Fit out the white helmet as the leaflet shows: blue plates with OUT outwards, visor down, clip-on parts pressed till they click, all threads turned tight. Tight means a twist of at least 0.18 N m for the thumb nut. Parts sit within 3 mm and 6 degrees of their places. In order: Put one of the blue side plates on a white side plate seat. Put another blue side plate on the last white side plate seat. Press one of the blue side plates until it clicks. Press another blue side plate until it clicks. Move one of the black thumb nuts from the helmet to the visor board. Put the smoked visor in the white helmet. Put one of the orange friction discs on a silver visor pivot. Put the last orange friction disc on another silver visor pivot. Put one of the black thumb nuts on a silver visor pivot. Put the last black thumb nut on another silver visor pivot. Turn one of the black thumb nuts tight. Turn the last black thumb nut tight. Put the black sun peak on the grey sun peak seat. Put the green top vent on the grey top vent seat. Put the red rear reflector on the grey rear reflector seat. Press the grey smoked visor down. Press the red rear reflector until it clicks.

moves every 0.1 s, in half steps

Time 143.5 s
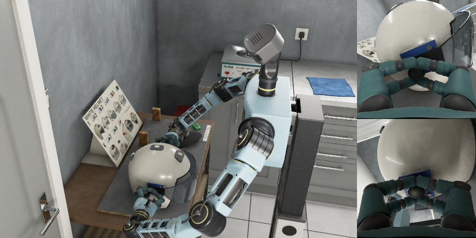C531 R490764608480500402533594493000t519494608i519506608m481506608r481494607e559715670 L476764544522501598585550481000t519506607i519493608m481494608r481506608e525724467

R501500498470500361500 L501498503533500638500i500508495
R501500498471500359500 L501498503532500639500
R501500498471500359500e478480501 L501498503532500639500
R501500498468500361500 L501498503533500642500
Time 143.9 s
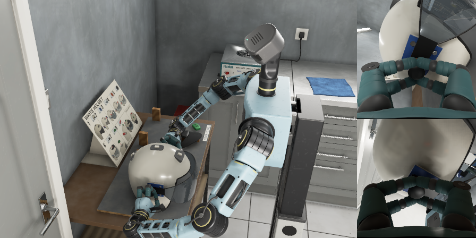C531 R490764608479500402588544482000t519494608i519506608m481506608r481494607e557712670 L476764544521501598527596494000t519506607i519494608m481494608r481506608e527726468

R501500498468500361500 L501498503533500642500
R501500496468500361500 L503498503531500641500
R501500496471498359500 L503498503532500639500
R501500496471498359500e479484494 L503498503532502639500
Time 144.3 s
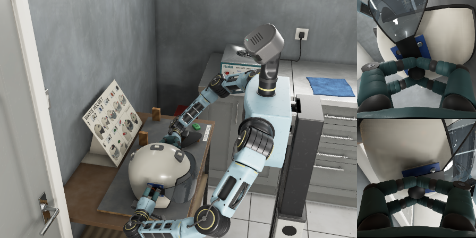C531 R490764608479500402593468481000t519494608i519506608m481506608r481494607e555710670 L476764544521500598453588510000t519506607i519494608m481494608r481506608e529729469

R503500497469498359500 L503498503532502639500
R503500497468500361500t500505497i500493495 L503498503532500639500
R503500497468500361500e479484494 L503498503534500640500
R503500497470500361500 L503498503533500642500
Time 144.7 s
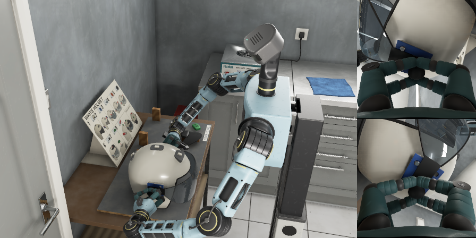C531 R490764608479500402544411491000t519494608i519506608m481506608r481494607e552707670 L476764544521500598406529520000t519506607i519494608m481495608r481506608e531731471

R503500497470498361500 L503498503531500641500
R503500497469498359500 L503498503531500641500
R503498497469500359500 L503498503532500639500
R503498497469500359500e495498496 L503498503534500640500
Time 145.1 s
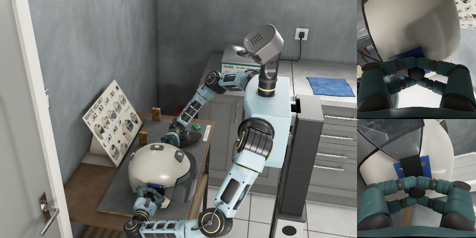C531 R490764608479500402470405506000t519494608i519506608m481506608r481494607e549705669 L476764544521501598414453519000t519506607i519494608m481494608r481506608e532734473

R503498497470500361500 L503498503534500640500
R503498497468500361500e501506498 L503498503534500640500
R503498497468500361500 L505498504531500641500
R501498496468500361500e501506498 L505498504531500641500
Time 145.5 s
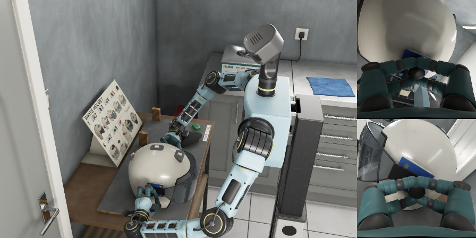C531 R490764608479500402413454518000t519494608i519506608m481506608r481494607e549705669 L476764544521500598471405507000t519506607i519494608m481494608r481506608e534735475

R501498496468500361500 L503498503531500641500
R501498496470500361500 L503498503532500639500
R501498496470500361500 L503500503532502639500
R501498496470500368500 L503500503530502632500
